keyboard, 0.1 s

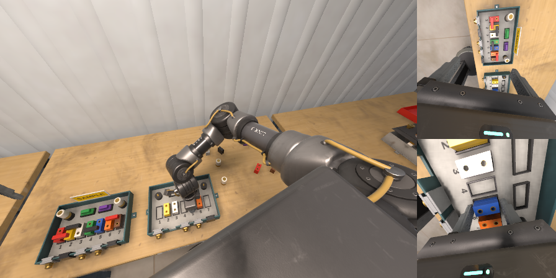R -82 722 229, 0 100 0, -23 0 97, 59. L -506 384 79, 0 100 0, 7 0 100, 110. Base. Head -28 49. Camera 757, 0 75 66, 100 0 0

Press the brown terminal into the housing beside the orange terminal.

R> r6
